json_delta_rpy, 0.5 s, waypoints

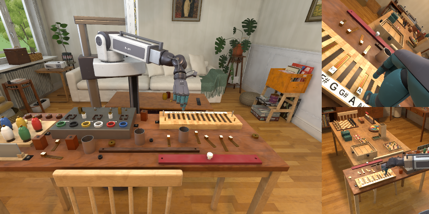R 603 287 81, 2 -3 -100, 96 -29 3, 14, tips 15 25 122, 15 71 123, 7 36 86, -8 31 78, -18 33 70. Base. Camera 1240 -68 426, -84 31 -44, 34 94 2

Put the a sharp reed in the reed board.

{"arm": {"position": {"x": 94.6, "y": -90.4, "z": 6.2}, "rotation": {"roll": -4.9, "pitch": 1.0, "yaw": -1.7}, "grip": 0.03, "thumb": {"thumb_x": 0.0, "thumb_y": 10.6, "thumb_z": -2.2}, "index": {"index_x": 1.1, "index_y": -9.2, "index_z": -1.0}, "middle": {"middle_x": 0.0, "middle_y": -1.2, "middle_z": -3.3}, "ring": {"ring_x": 0.0, "ring_y": -0.9, "ring_z": -3.3}, "little": {"little_x": 1.5, "little_y": -1.1, "little_z": -2.4}}, "base": {"forward": 0.0, "left": -0.1, "turn_left": 0.0}}
